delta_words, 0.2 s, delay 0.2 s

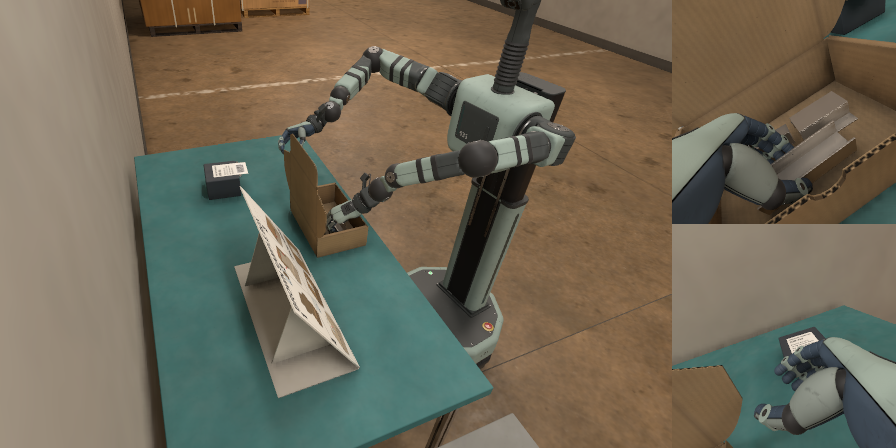R -119 681 1231, -20 47 -86, -97 5 25, 36, tips 13 15 104, 18 63 105, 3 64 105, -11 64 102. L 41 829 1038, -15 92 36, 92 0 38, 27, tips 13 -17 104, 18 -57 105, 3 -57 105, -11 -57 102. Base. Camera 854, 3 63 78, 100 -5 0

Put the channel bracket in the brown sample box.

R close 1t500500500i500500500m501500500r500500500 L right 1 down 3 close 1t500501500i500500500m500500500r500500500 B500500500
